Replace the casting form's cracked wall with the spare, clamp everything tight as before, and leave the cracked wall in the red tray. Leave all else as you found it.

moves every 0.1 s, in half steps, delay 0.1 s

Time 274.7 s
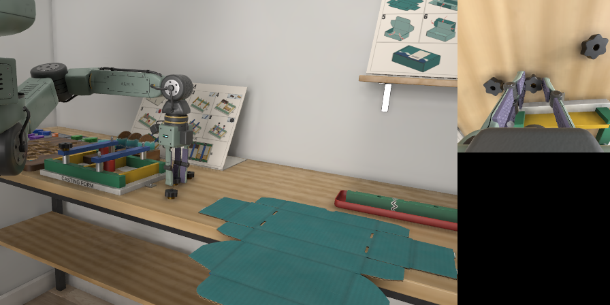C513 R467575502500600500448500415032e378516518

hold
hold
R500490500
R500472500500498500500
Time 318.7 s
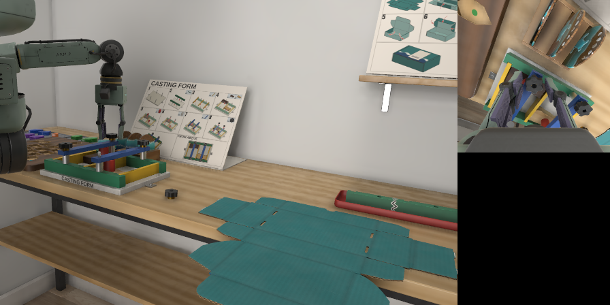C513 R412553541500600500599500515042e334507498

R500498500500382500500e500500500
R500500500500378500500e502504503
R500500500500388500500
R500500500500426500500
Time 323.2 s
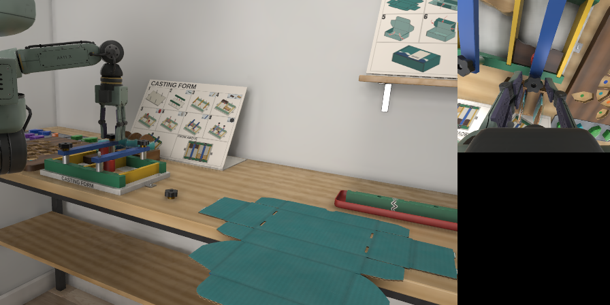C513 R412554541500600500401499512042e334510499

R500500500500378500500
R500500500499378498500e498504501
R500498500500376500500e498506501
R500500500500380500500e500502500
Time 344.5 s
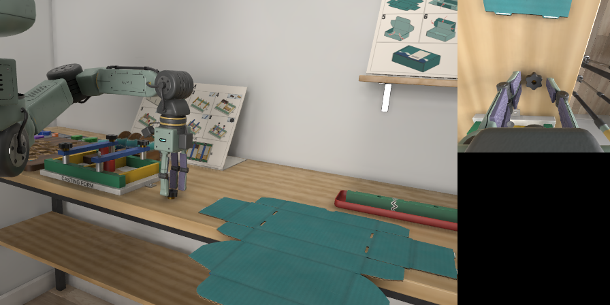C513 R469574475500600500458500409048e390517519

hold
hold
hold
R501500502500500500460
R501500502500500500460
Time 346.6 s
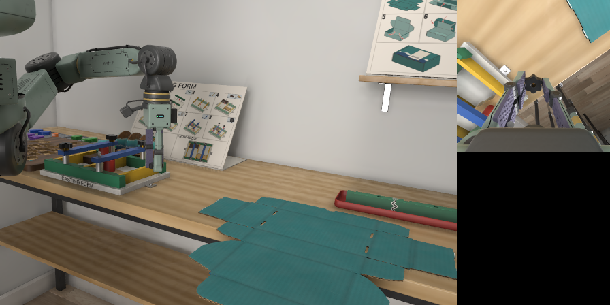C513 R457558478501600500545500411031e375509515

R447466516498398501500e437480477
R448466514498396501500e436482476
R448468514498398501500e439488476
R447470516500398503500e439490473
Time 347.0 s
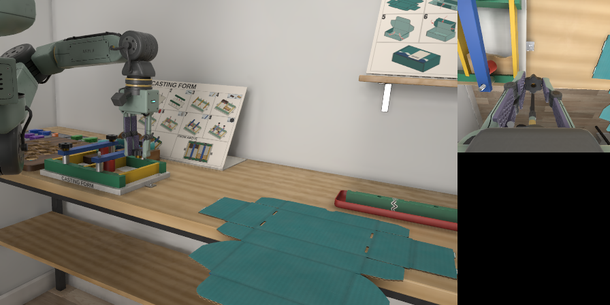C513 R446550481501600500594499466031e362505511

R442474516501396502500e434492470
R441482518501396502500e432496466
R439494519500396500500e425486451
R441504518498398501500
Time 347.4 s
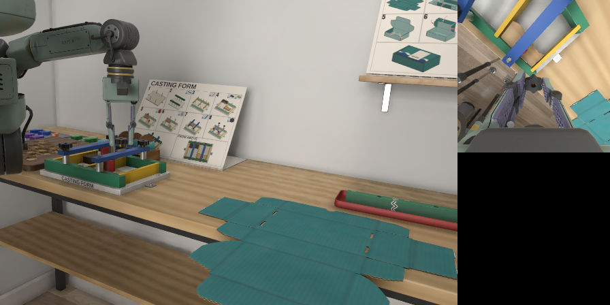C513 R434545484500600500592499539031e348504504

R444512515498404501500
R452514514500416500500e444494452
R466512511500440500500e464514479
R484506505500472500500e488514497
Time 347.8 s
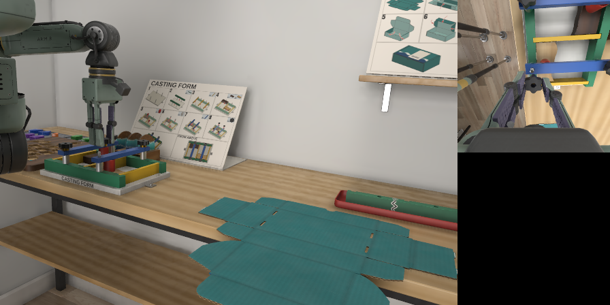C513 R422547488500600500545500589031e333500492

hold
hold
hold
R500510500
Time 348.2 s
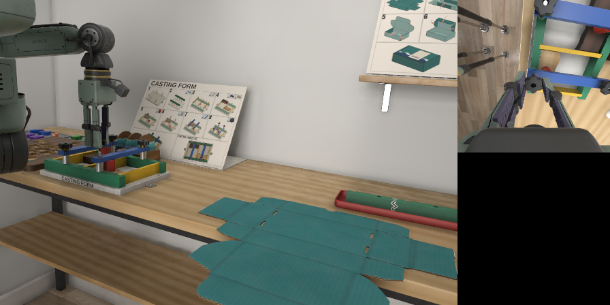C513 R420548488500600500534500594031e331502491

R500522500
R500528500
R501524502500504500500
R500514500500520500500
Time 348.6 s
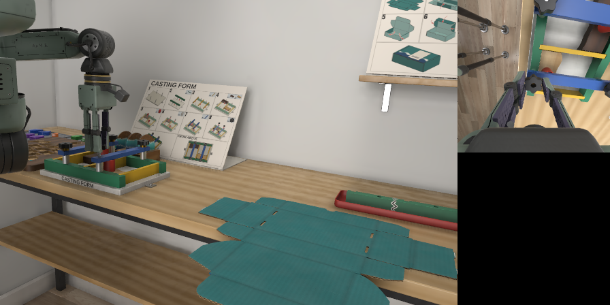C513 R420552488500600500534500594031e330504492

R500504500500542500500
R500502500500574500500
R500502500500602500500e518558544
R500502500500618500500e515540529
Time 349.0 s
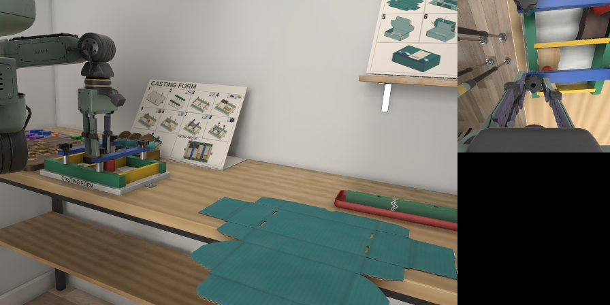C513 R420553488500600500569500573031e333513499

R500502500500618500500e506514511
R500502500500622500500e501506504
R501502502500620500500e501500502
R501502502500620500500e500498500
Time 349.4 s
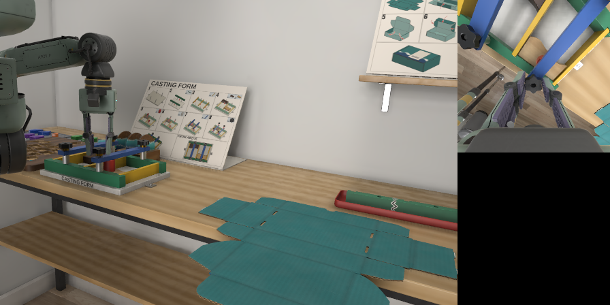C513 R420553488500600500600500495031e334515501

R500502503499620498500e497502500
R500502503500620500500e498504501
R500502503500620500500e501508504
R501502502499618498500e498498497
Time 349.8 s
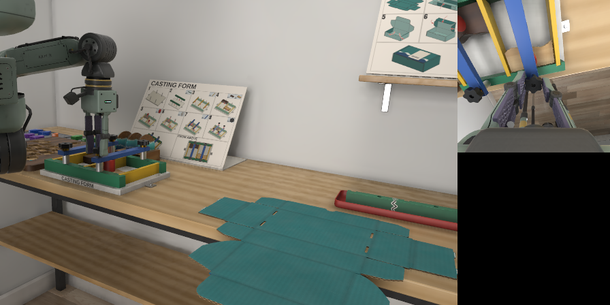C513 R420553488499600500568500426031e334515501

R501502502499618498500e496496495
R501502502499618498500e497502500
R501502502499620498500e500506503
R501502502499622498500e498506501
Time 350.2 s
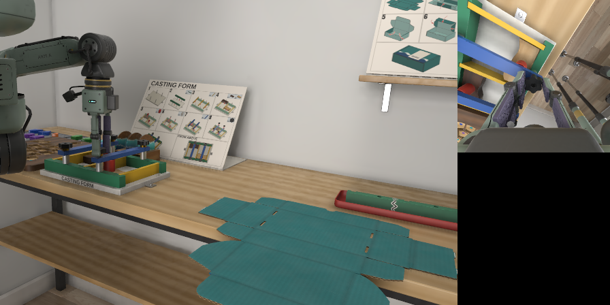C513 R420553488499600500489500401031e334515501

R501502502499620498500e500504500
R501502502499620498500e496502498
R501502502499620498500e497504500
R501502502500618500500e498496497
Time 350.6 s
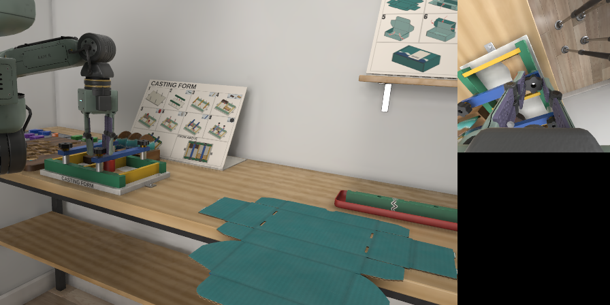C513 R420553488500600501411500455031e334515501

R501502502500620500500e498496497
R501502502500618500500e500500500
R501502502500620500500e502504503
R501502502500620500500e502506503
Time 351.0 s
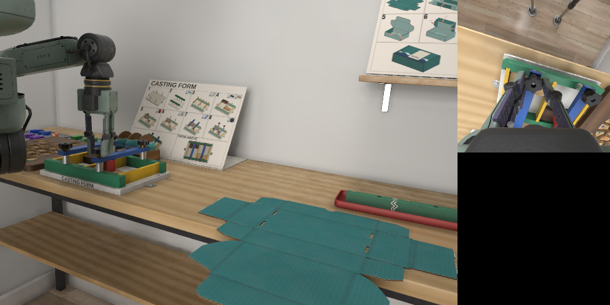C513 R420553488500600501408500539031e334515501

R500502500500622500500e504508505
R500502500500618500500e513532520
R500502500500612500500e525556536
R500502500500572500500
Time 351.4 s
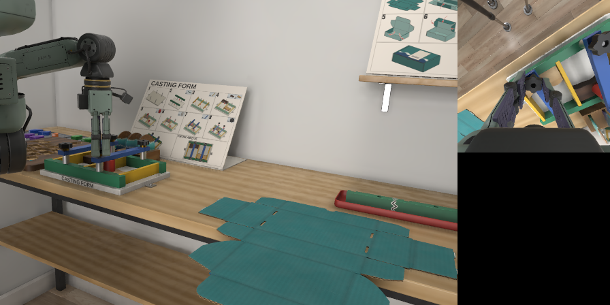C513 R420553488500600500471500596031e336522505

R500502500500526500500
hold
hold
R500502500500494500511
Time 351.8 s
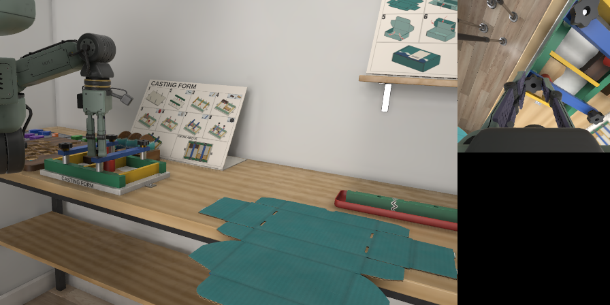C513 R420553488500600500492500600031e337524507

R500502500500480500500
R500500500500442500500e481460475
R500498500500402500500e472432456
R499498498500384500500e470420445
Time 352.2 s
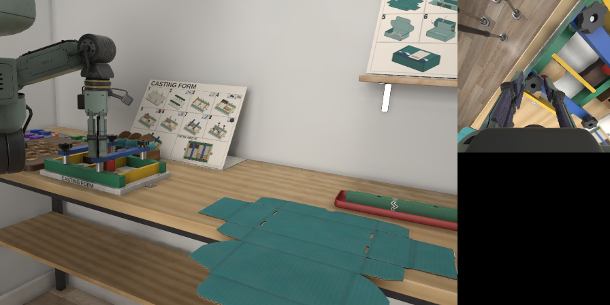C513 R420554488500600500473500596042e336521505

R500500500500380500500
R500500500500378500500e485448461
R500498500499380498500e492482483
R500500500499380498500e497502500
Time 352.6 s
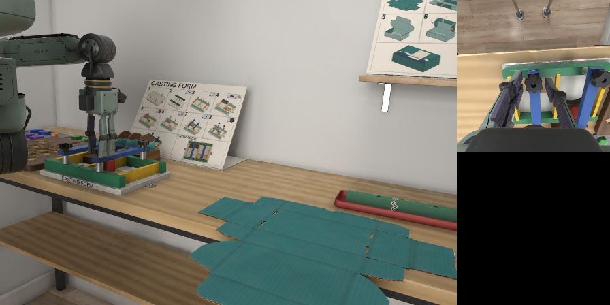C513 R420553488500600501405499532042e331506494

R500500500500382500500e500504503
R500500500500382500500e501502502
R500500500500380500500e499500498
R500500500500380500500e502504503
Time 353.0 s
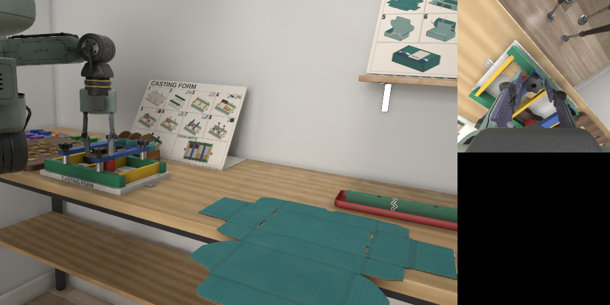C513 R420553488500600500415500448042e331506494

R500500500500380500500e502504503
R501500502500380500500e500498500
R500500500500382500500e499492496
R500500500498378501500e502502503
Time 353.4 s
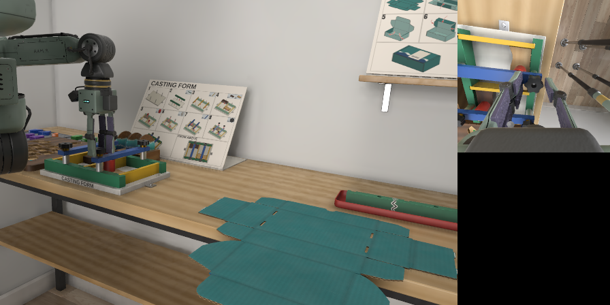C513 R420553488500600500485500401042e331506494

R500500500498380501500e500504503
R500500500500378500500e499500498
R500500500500380500500e498494494
R500500500500382500500e500502500
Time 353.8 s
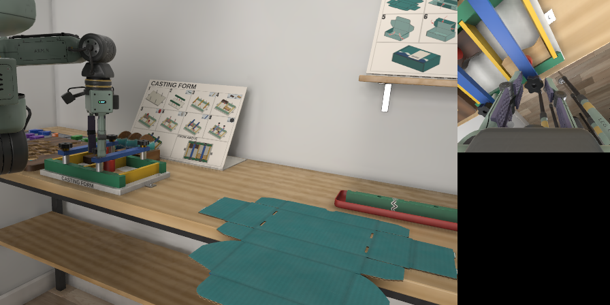C513 R420553488500600500559500419042e331506494

R500500500500382500500e500504503
R500500500500382500500e500504503
R500500500500382500500e500500500
R500500500500380500500e499498498
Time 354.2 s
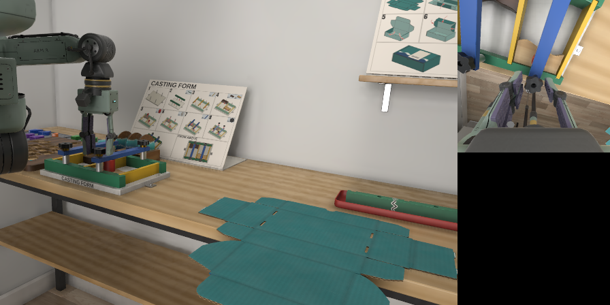C513 R420553488500600500600500494042e331506494

R500500500500386500500e498494494
R500500500500428500500e499496496
hold
hold
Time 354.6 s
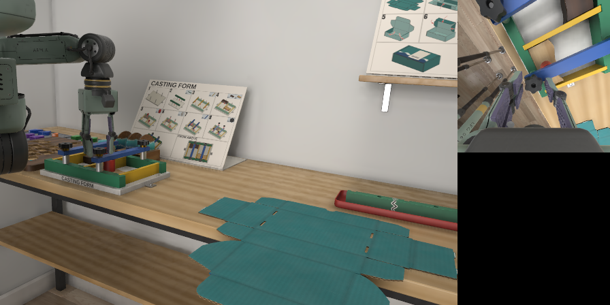C513 R420553488500600500577500564042e331505493

hold
R500500500500506500460
R500500500500518500460
R500500500500558500460
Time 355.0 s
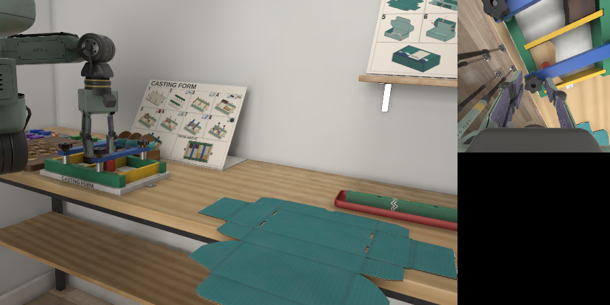C513 R420553488500600500578500562042e331505493

R500500500500596500462
R500500500500616500500e517546535
R500500500500620500500e507516512
R500500500500620500500e501500502
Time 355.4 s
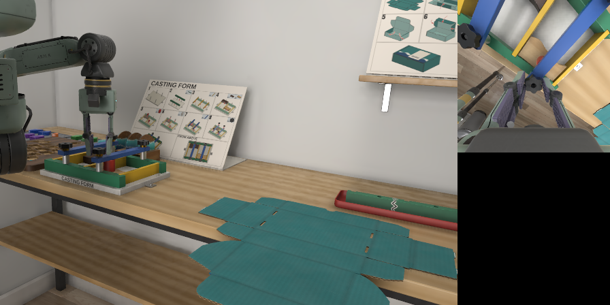C513 R420553488500600500600500496032e334515501

R500500500500620500500e501500502
R500500500500622500500e501502502
R498500501500620500500e498498497
R498500501500620500500e496494495
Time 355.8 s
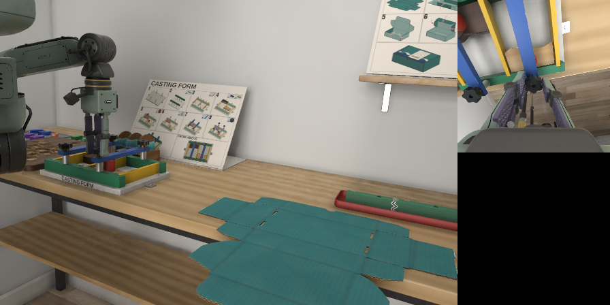C513 R420553488500600500561500421031e334515501

R498500501500622500500e500498500
R498500501500622500500e502504503
R498500501500620500500e502506503
R498500501500620500500e501504502
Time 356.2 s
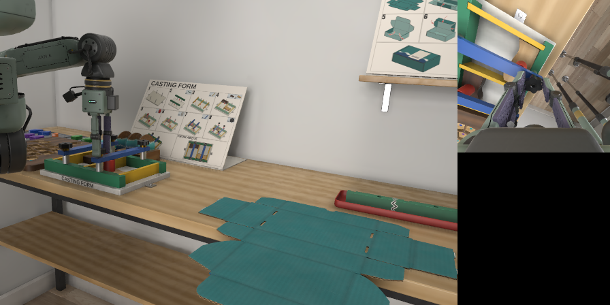C513 R420553488500600500488500401031e334515501

R500500503500620500500e497500500
R500500503500622500500e495496496
R500500503500620500500e495496496
R500500503500622500500e498496497
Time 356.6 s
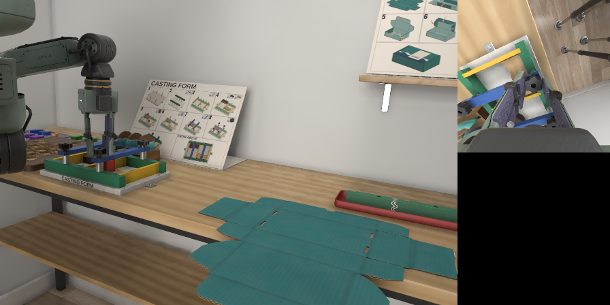C513 R420553488500600500416500446031e334515501

R501500502499620498500e497502500
R501500502499620498500e500506503
R501500502500620500500e501506504
R501500502500622500500e496498498
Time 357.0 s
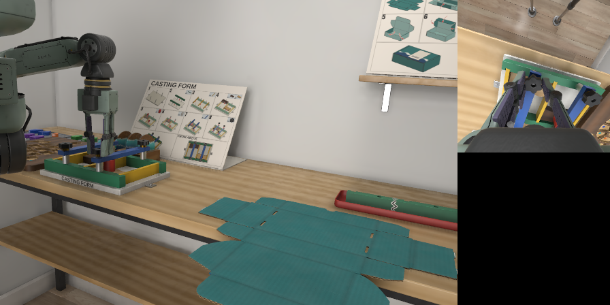C513 R420553488500600500409500541031e334516501

R501500502499620498500e500508503
R501500502499620498500e514540525
R501500502499614498500e529566541
R500500500499570498500
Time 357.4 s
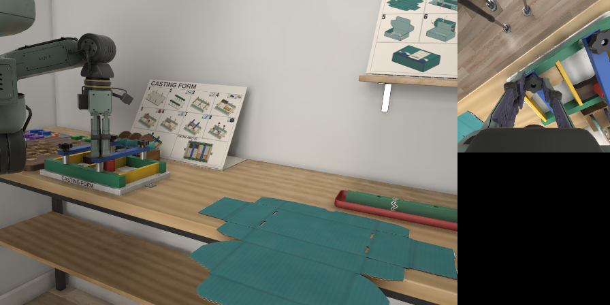C513 R420553488500600500473500596031e337522506

R500500500499528498500
hold
hold
R500500500500494500511
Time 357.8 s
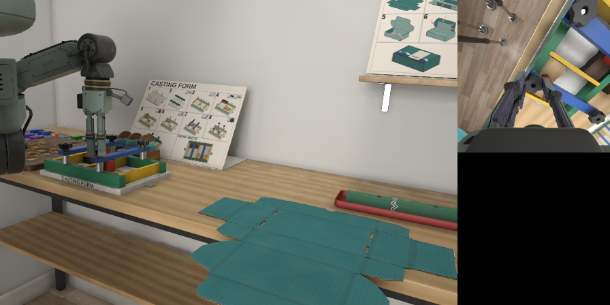C513 R420553488500600500494500600031e338525507

R500500500500482500500
R500500500499442498500e481462475
R500500500499402498500e469434456
R500500500500382500500e468420444
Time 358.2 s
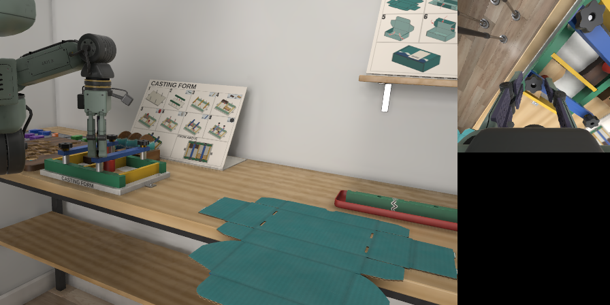C513 R420554488500600500465500594042e334517502

R500498500500380500500e475420441
R500498500500380500500e484444457
R500498500500378500500e493480485
R500502500500378500500e498502501
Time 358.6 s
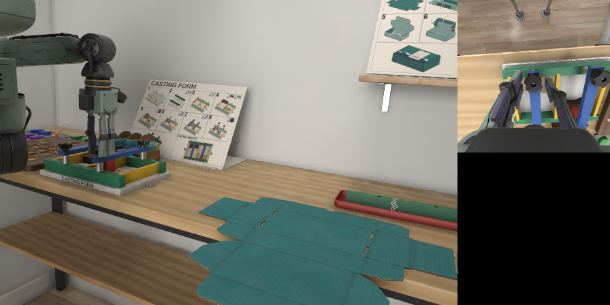C513 R420553488500600500406499533042e331506494

R500502500500378500500e498502501
R500500500500378500500e500504503
R500498500500378500500e501502502
R500500500500378500500e499498498
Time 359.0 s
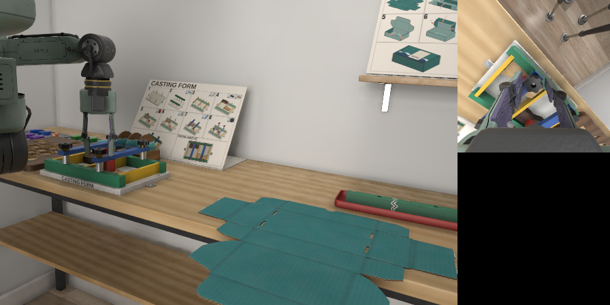C513 R420553488500600500415500448042e331506494

R500500500500378500500e501502502
R500500500500378500500e501504502
R500500500500380500500e500498497
R500500500500376500500e498492494
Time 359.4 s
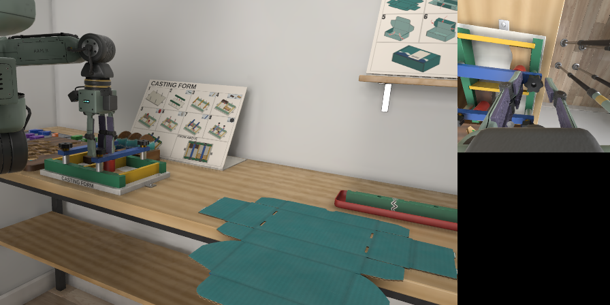C513 R420553488500600500487500401042e331506494

R500500500500378500500e503498500
R500500500500378500500e502504503
R500500500498378501500e500500500
R500500500500376500500e500500500
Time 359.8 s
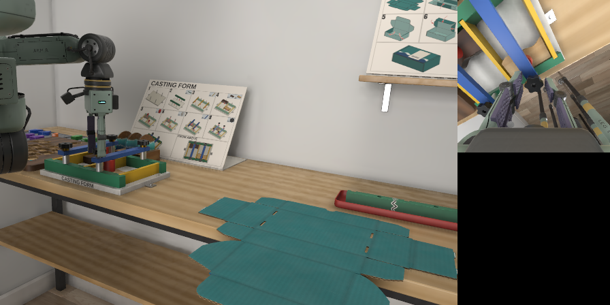C513 R420553488500600500569500428042e331505494

R500500500500380500500e501502502
R500500500500376500500e500502500
R500500500500378500500e499498498
R500500500500378500500e499498498
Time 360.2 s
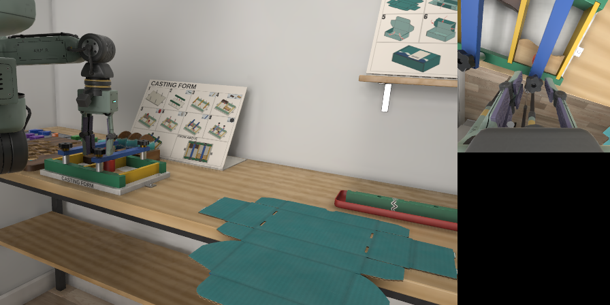C513 R420553488500600500600500497042e331506494

R500500500500386500500e499494496
R500500500500426500500
hold
hold
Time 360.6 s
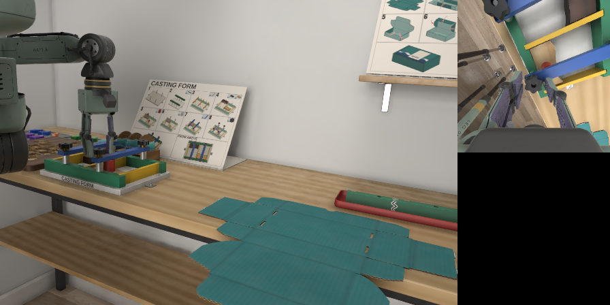C513 R420553488500600500575500566042e330504493

hold
R500500500500506500460
R500500500500518500460
R500500500500558500460
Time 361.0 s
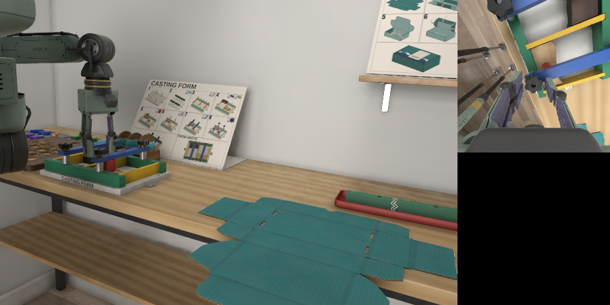C513 R420553488500600500576500565040e331505493

R500500500500598500462
R500500500498616501500e518558544
R500500500500622500500e511530522
R500500500500622500500e501502502
